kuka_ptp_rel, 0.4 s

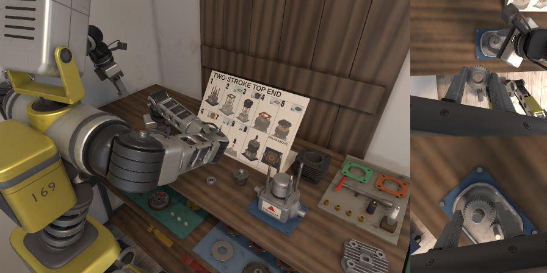R joints 63 0 -77 81 -126 77 20, 448 132 61, 21 30 -93, 83 -56 0, 52. L joints 91 65 -68 130 -88 94 45, 376 218 263, 30 -11 -95, -33 -94 0, 35. Torso joints 408. Base. Camera -189 -545 679, 67 48 -57, 57 -82 -1

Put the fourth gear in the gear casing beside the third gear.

R: PTP_REL {A1 3.79, A2 1.00, A3 2.99, A4 2.94, A5 2.66, A6 4.86, A7 2.63}
R: GRIP(75.7)
L: PTP_REL {A1 -0.95, A2 -0.90, A3 -0.66, A4 -0.36, A5 -1.31, A6 -0.85, A7 -0.38}
L: GRIP(0.0)
